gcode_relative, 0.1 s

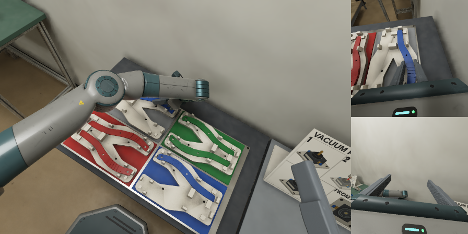R 457 -305 569, 87 50 -7, 47 -85 -24, 128. L 733 125 23, -3 65 -76, 100 5 0, 30. Base. Camera 290 -113 803, 46 14 -88, 49 -86 13

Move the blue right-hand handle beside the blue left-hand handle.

T2 G91 G1 X-0.8 Y-0.8 Z7.8 A0.0 B0.0 C-0.8 S0.2
